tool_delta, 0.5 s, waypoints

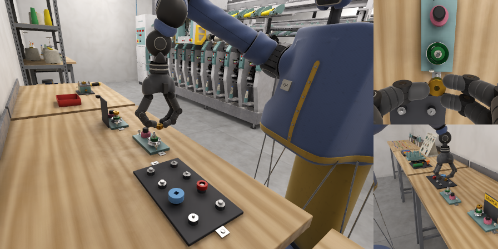R -83 260 659, 0 100 0, 84 0 55, 16, tips 0 -20 159, 15 19 161, -15 18 161. Camera 365, 2 36 93, 100 -5 0

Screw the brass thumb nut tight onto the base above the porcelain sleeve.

R542502522500501498486t500511494i500488494m500489494
